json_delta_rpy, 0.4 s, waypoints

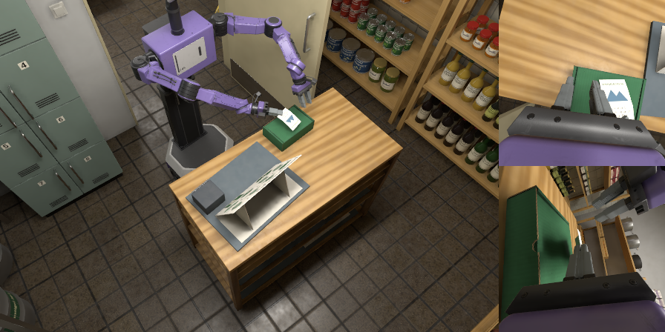R 606 205 997, 76 64 -10, 14 -1 99, 0. L 676 323 1046, 47 0 -88, 0 -100 0, 32. Base. Camera 1510 -773 2583, -41 34 -85, 66 75 -2

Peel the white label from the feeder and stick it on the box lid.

{"right": {"position": {"x": -5.2, "y": -1.6, "z": -22.4}, "rotation": {"roll": -2.7, "pitch": 6.7, "yaw": -10.4}}, "left": {"position": {"x": -0.1, "y": 0.3, "z": 0.1}}, "base": {"forward": -0.5, "left": 0.0, "turn_left": 0.0}}
